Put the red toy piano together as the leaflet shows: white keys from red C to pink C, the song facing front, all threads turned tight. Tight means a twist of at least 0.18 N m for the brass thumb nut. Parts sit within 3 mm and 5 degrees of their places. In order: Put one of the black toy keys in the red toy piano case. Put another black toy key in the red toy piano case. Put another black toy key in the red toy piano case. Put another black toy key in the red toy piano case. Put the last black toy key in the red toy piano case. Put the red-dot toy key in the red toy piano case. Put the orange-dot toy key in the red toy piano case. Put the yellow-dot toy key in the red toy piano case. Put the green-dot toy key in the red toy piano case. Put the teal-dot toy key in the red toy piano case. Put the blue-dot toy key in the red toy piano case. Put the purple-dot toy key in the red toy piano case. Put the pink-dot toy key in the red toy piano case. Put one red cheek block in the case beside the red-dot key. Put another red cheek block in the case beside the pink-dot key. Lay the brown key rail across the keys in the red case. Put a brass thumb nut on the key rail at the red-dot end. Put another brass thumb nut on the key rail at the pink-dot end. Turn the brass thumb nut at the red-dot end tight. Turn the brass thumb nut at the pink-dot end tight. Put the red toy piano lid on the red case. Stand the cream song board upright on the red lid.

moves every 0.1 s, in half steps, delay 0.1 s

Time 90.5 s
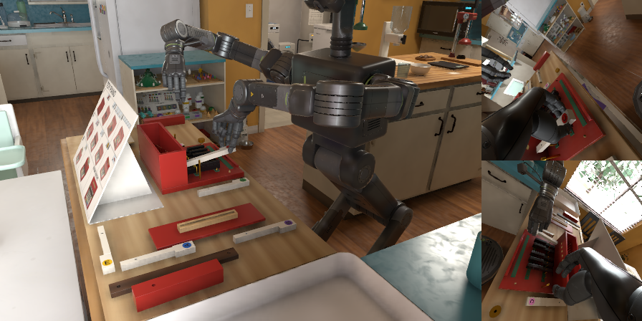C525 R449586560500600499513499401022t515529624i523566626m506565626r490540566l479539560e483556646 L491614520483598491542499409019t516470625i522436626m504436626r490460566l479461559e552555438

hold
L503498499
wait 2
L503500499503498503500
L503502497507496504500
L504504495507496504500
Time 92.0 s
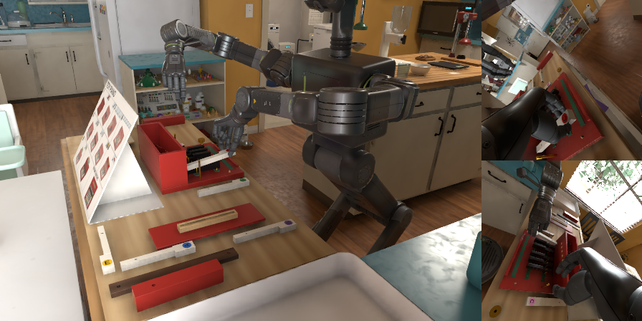C525 R449586560500600499513499401022t515529624i523566626m506565626r490540566l479539560e483556646 L491617519481598496544505410019t516470625i522436626m504436626r490460566l479461559e554558436

L508524503493500514500
L508522503494500511500
L506516502
L502512501
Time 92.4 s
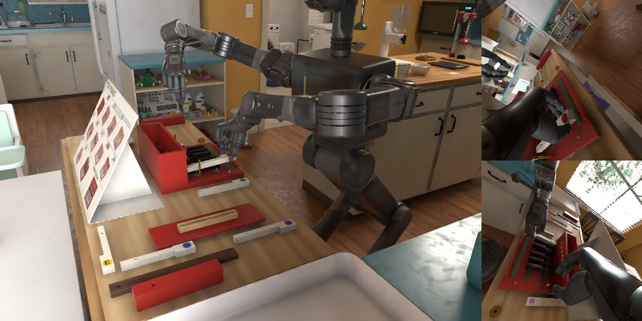C525 R449586560500600499513499401022t515529624i523566626m506565626r490540566l479539560e483556646 L491621520474596492544505410019t516470625i522436626m504436626r490460566l479461559e553559436

L502512501
L503510499
L503508499
L503506499
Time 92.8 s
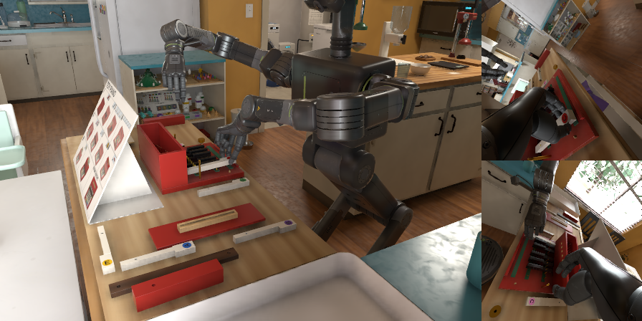C525 R449586560500600499513499401022t515529624i523566626m506565626r490540566l479539560e483556646 L491624520474596492544504410019t516470625i522436626m504436626r490460566l479461559e553561436

hold
L502500501
Le497494503
hold
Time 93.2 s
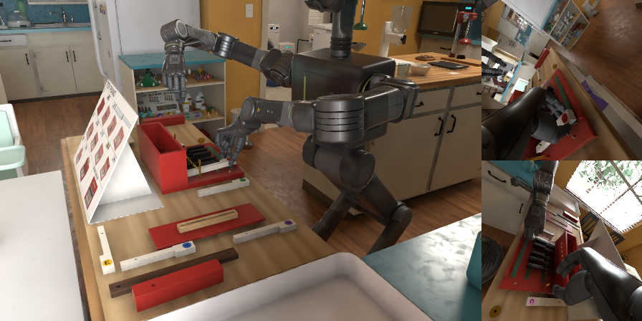C525 R449586560500600499513499401022t515529624i523566626m506565626r490540566l479539560e483556646 L491624520474596492544505410019t516470625i522436626m504436626r490460566l479461559e553562436

L503498499
hold
Lt499498500i499502500m500501500
Lt499500500i500501500m500501500
Lt500501500i500499500m500499500
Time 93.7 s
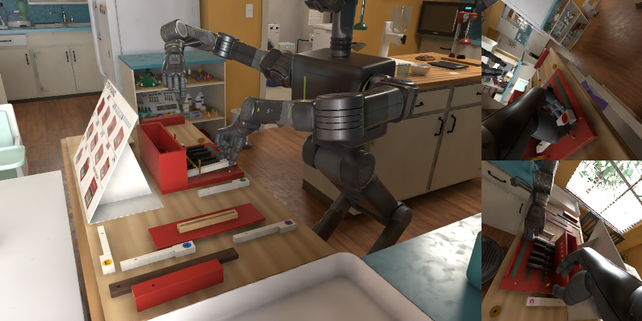C525 R449586560500600499513499401022t515529624i523566626m506565626r490540566l479539560e483556646 L491625520474596492544505410021t516471625i522436627m504436626r490460566l479461559e553561436

Li500498500m500498500
Lt500501500i500497500
Lt500502500i500497500m500497500
Lt500505499i501495499m500495499
Lt499503499i501497499m501497499
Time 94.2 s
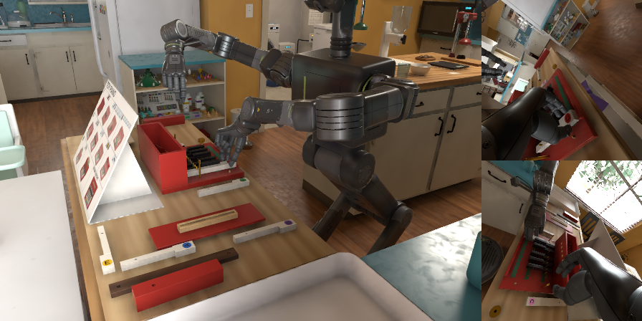C525 R449586560500600499513499401022t515529624i523566626m506565626r490540566l479539560e483556646 L491624520474596492544505410025t516473625i522433627m504433626r490460566l479461559e553561436

hold
Li501500500m501500500
Lm501500500
Li501501500
L503494499
L503488499
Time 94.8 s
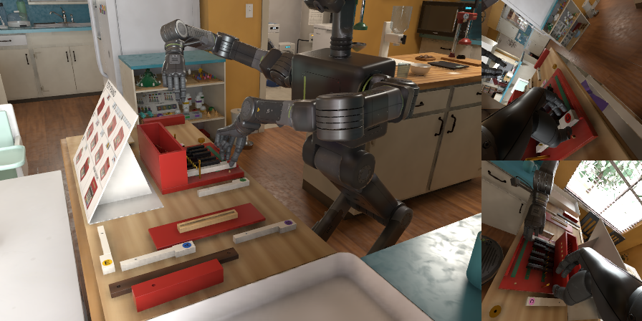C525 R449586560500600499513499401022t515529624i523566626m506565626r490540566l479539560e483556646 L491624520474596492544505410031t515476624i524430626m506430625r490460566l479461559e553561436

L503476499
L502464501
L506464500501494498500
L511476498503484492500
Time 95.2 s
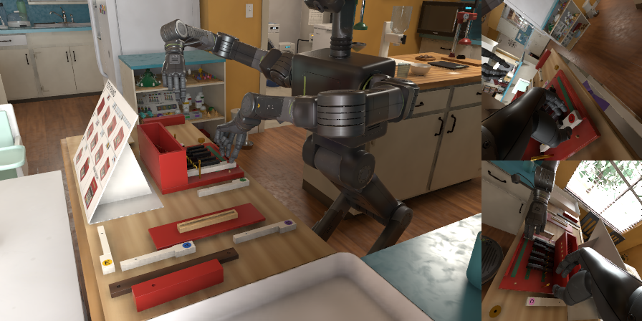C525 R449586560500600499513499401022t515529624i523566626m506565626r490540566l479539560e483556646 L491620520474596492544505410031t515476624i524431626m506430625r490460566l479461559e553559436

L520488490506472487500
L533494484508462482500
L541490478512456479500e522490484
L543482474513454479500e531484479
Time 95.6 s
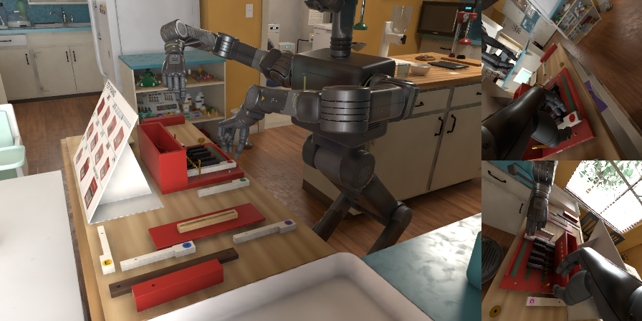C525 R449586560500600499513499401022t515529624i523566626m506565626r490540566l479539560e483556646 L495617518484598492559503419031t515476624i524431626m506430625r490460566l479461559e555557435

L536484474515460482500
L525492481512468485500
L515500488508480490500
hold
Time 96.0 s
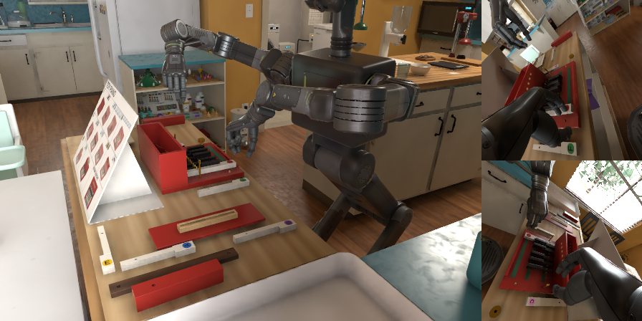C525 R449586560500600499513499401022t515529624i523566626m506565626r490540566l479539560e483556646 L502615514498600499579501439031t515476624i524431626m506430625r490460566l479461559e561555431

hold
hold
B500499497
B501495489
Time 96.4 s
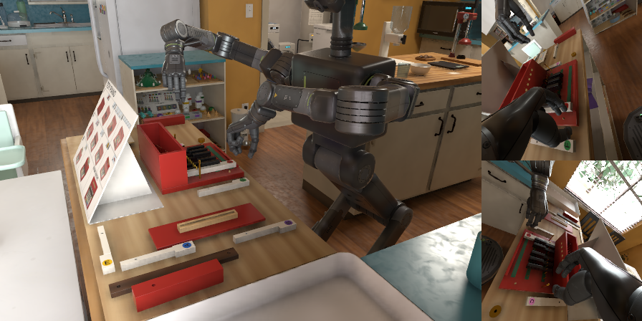C525 R449586560500600499513499401022t515529624i523566626m506565626r490540566l479539560e483556647 L503615513500600500582500442031t515476624i524431626m506430625r490460566l479461559e562556431

B501489476
B502483463
B502477451
B502473443
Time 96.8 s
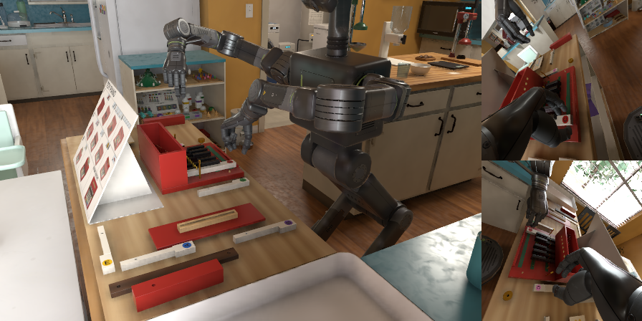C525 R447585574500600500504500400022t515529624i523566626m506565626r490540566l479539560e487556656 L497615523500600500577501436031t515476624i524431626m506430625r490460566l479461559e551556435

B502469434
B502468429
L504498499 B502466424
B502465423
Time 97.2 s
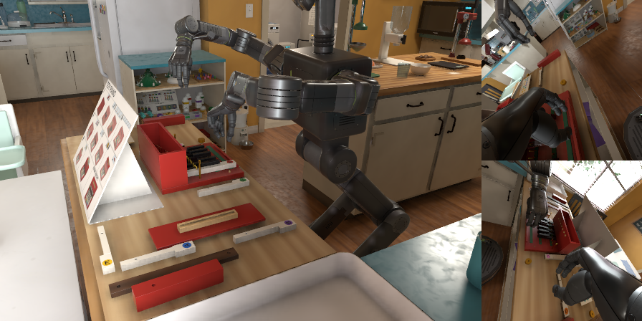C525 R447586612500600499484499401022t515529624i523566626m506565626r490540566l479539560e501556681 L485616551500600500562500422031t515476624i524431626m506430625r490460566l479461559e522556453

B502464423
B502466426
B502468431
B502472439
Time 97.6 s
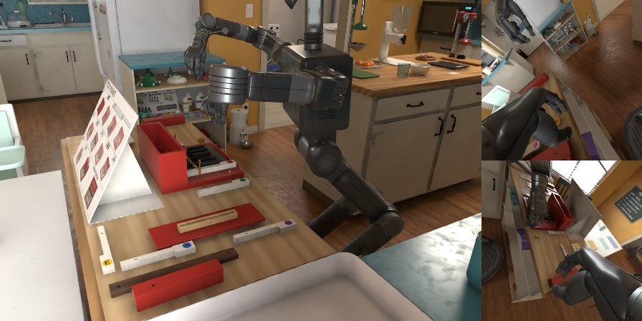C525 R456586652500600499462499407022t515529624i523566626m506565626r490540566l479539560e525556708 L480616585500600500543500410031t515476624i524431626m506430625r490460566l479461559e493556480

B502477448
B502482459
B501486470
B501492484
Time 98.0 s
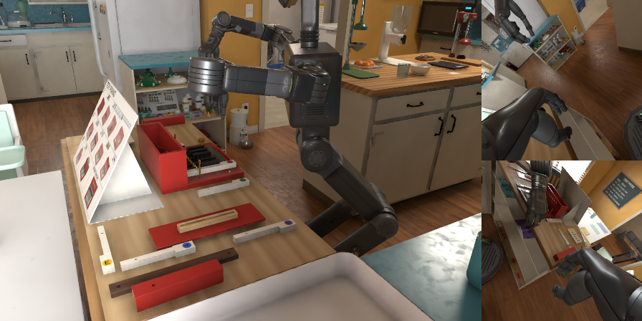C525 R466586676499600499449499414022t515529624i523566626m506565626r490540566l479539560e545556723 L480615606500600500529500404031t515476624i524431626m506430625r490460566l479461559e477556503

hold
hold
hold
hold
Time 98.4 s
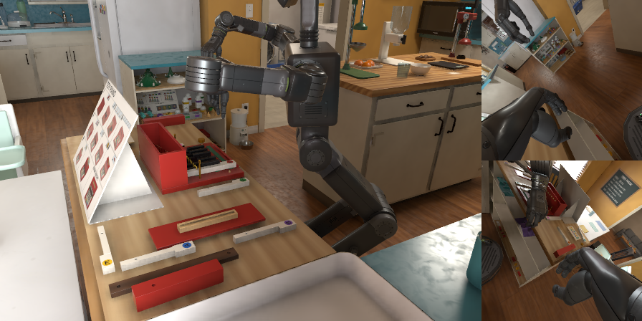C525 R468586679500600500448500415022t515529624i523566626m506565626r490540566l479539560e548556725 L480615608500600500528500404031t515476624i524431626m506430625r490460566l479461559e475556507

hold
hold
R501498497 E514501
L501498496 E541503
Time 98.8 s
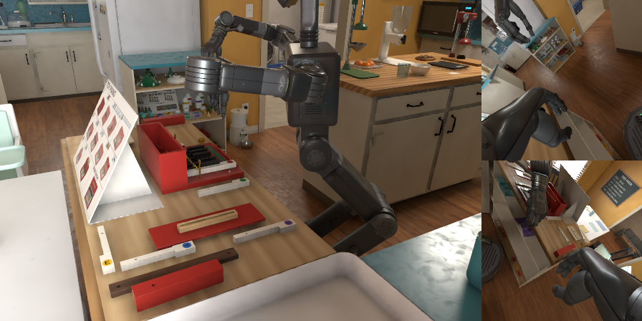C525 R468586679500600500448499415022t515529624i523566626m506565626r490540566l479539560e548556725 L480615609500600500528500404031t515476624i524431626m506430625r490460566l479461559e474556508

E575505
E606508
E623509
E623509
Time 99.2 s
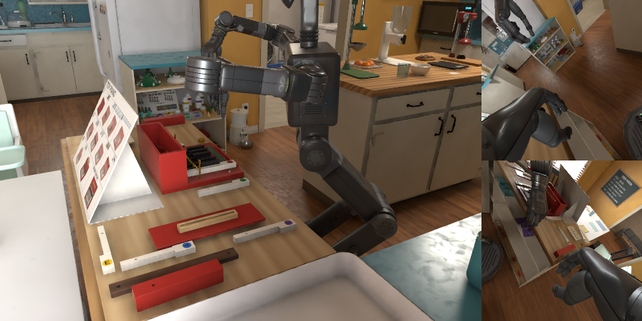C525 R468586679500600500448500415022t515529624i523566626m506565626r490540566l479539560e548556725 L480615609500600500528500404031t515476624i524431626m506430625r490460566l479461559e475556507

E605507
E573505
hold
hold
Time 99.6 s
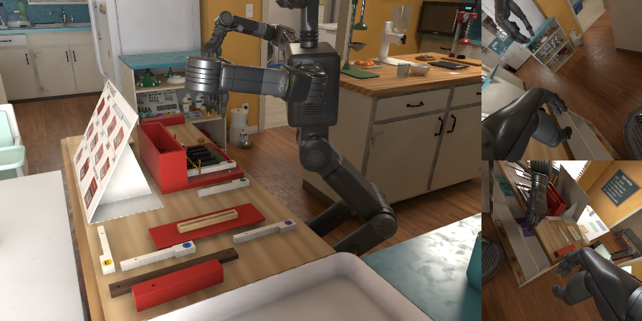C525 R468586679500600500448499415022t515529624i523566626m506565626r490540566l479539560e548556725 L480615609500600500528500404031t515476624i524431626m506430625r490460566l479461559e474556508

hold
hold
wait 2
L501498498500498500500i500499500
L492492498501488498500t500501500m500499500
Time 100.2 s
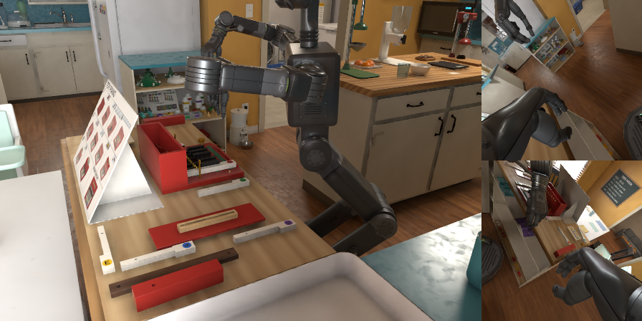C525 R468586679500600500448499415022t515529624i523566626m506565626r490540566l479539560e548556725 L480615609500600500528500404031t515476624i524431626m506430625r490460566l479461559e474556508

L481488498501474498500
L459494498502458496500
L438502500502450496500
L419510499504446495500
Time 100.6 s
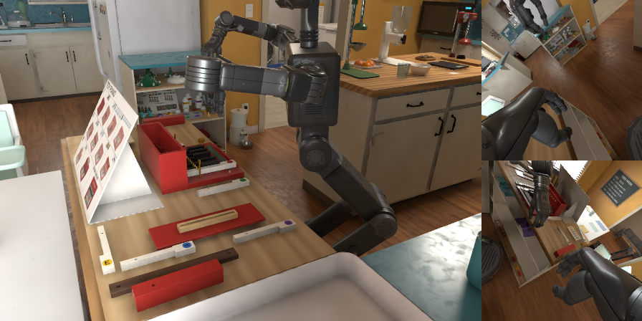C525 R468586679500600500448499415022t515529624i523566626m506565626r490540566l479539560e548556725 L475615609502600501547500412032t515477624i524430626m506429625r490460566l479461559e474555508

L410514500504444497500e492512521
L404518501504442497500e491510524
L402518501504444497500e490514531
L403518499504444497500e490516531
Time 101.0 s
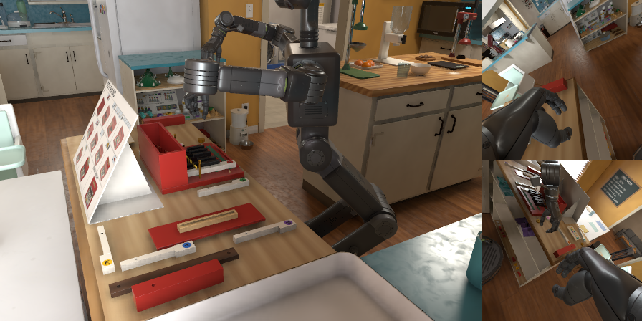C525 R467586679500600500448500415022t515529624i523566626m506565626r490540566l479539560e548556725 L456618609504600505578500437033t515477624i524430626m506429625r490460566l479461559e473558512

L405516500505444498500e489520537
L405512500504444500500e489514546
L407510500504442500500e490514549
L411506500506444501500e492510556
